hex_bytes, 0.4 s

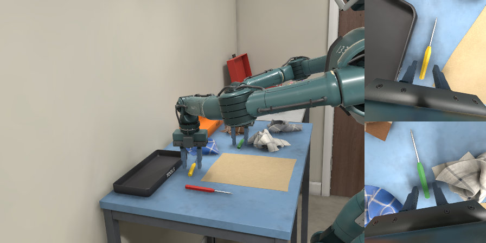R 196 479 1314, 0 100 -1, 94 0 -33, 36. L 0 474 1107, 0 100 0, 98 0 -21, 40. Base. Camera 499, -2 28 96, 100 7 0

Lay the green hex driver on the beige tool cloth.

800800800800800800AC57FF7FD864800800800A20800800800
